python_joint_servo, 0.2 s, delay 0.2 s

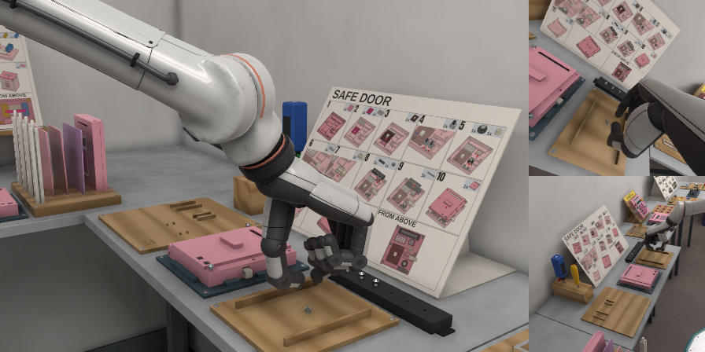R joints 88 10 106 21 40 -59, 164 -589 41, 1 1 -100, 50 -87 0, 2, tips 25 49 155, 26 84 157, 9 62 104, -14 57 93, -30 56 84. Torso joints 285. Base. Camera -509 -517 362, 97 -2 -25, -2 -100 1
arm.servo_j([1.538, 0.177, 1.852, 0.362, 0.702, -1.036])
arm.gripper.move(0.002)
arm.move_thumb(0.025, 0.049, 0.155)
arm.move_index(0.026, 0.084, 0.157)
arm.move_middle(0.009, 0.062, 0.104)
arm.move_ring(-0.014, 0.057, 0.093)
arm.move_little(-0.030, 0.056, 0.084)
torso.move(0.285)
base.move(0.000, 0.000, 0.000)

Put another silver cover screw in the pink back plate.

arm.servo_j([1.455, 0.115, 1.932, -0.018, 0.525, -0.290])
arm.gripper.move(0.003)
arm.move_thumb(0.025, 0.048, 0.155)
arm.move_index(0.026, 0.085, 0.157)
arm.move_middle(0.009, 0.062, 0.106)
arm.move_ring(-0.014, 0.057, 0.094)
arm.move_little(-0.030, 0.056, 0.085)
